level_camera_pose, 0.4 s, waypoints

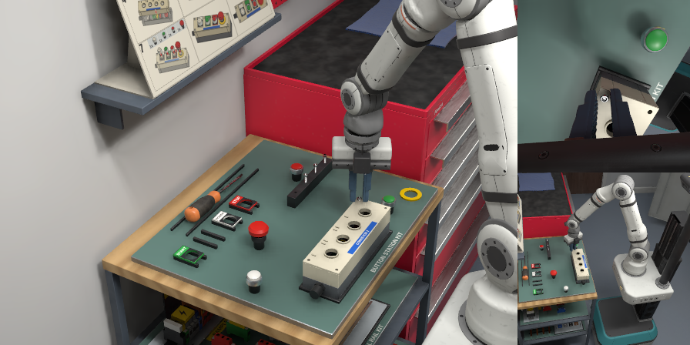R 172 909 1319, 0 100 0, 100 0 -8, 14. Base. Camera 1799, -2 54 84, 100 3 0
R543727580500600500600500492014 B500500500

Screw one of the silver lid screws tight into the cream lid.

R543727580500600501595500531000
